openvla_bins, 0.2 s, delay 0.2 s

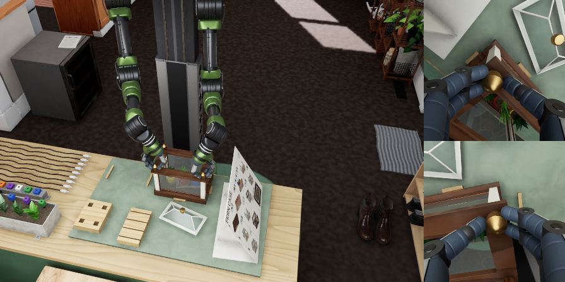R -258 114 1716, -3 72 70, -95 -23 20, 17, tips 0 -17 145, 12 16 146, -12 18 146. L -40 149 1683, 0 72 70, -87 35 -36, 17, tips 0 17 144, 12 -16 146, -12 -18 146. Base. Camera 2301, 1 -72 -69

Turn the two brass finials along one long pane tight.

128 128 128 127 144 142 7 128 120 130 128 133 129 128 136 130 128 128 127 128 142 143 6 128 139 132 128 120 132 128 118 132 128 128 128
